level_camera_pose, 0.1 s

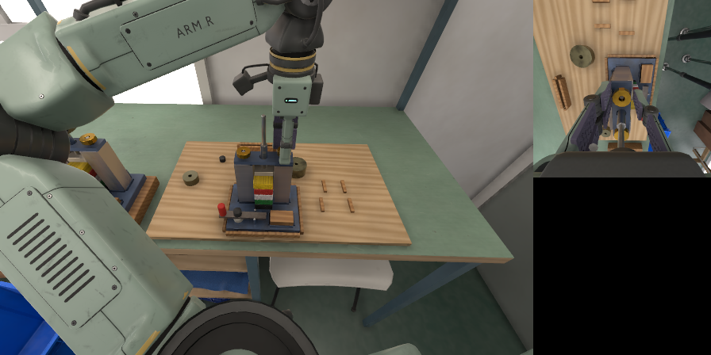R 35 272 333, 0 100 1, -3 1 -100, 33. Base. Head -17 47. Camera 454, 0 73 68, 100 0 0
R509568333500600501497501400033 B500500500 E500500

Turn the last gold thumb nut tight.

R509568333500600501543501410033
